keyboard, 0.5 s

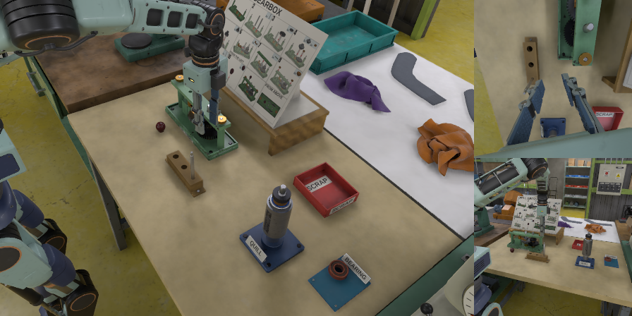R -49 645 774, 1 100 0, 65 -1 76, 40. Base. Camera 826, 3 71 70, 100 -5 0

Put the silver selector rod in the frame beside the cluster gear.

> a31 r9 s62 q34
